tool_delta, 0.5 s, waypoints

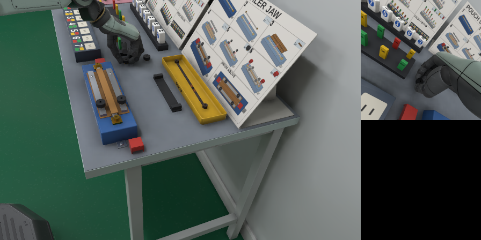R -150 541 880, 0 100 0, 93 0 37, 13, tips 20 40 148, 31 71 150, 7 73 149, -13 49 72. Base. Camera 1361, 5 68 73, 100 -7 0

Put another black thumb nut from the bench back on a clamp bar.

R499499446500500498487t502521493i497488496m500491497r500501496 B500500500
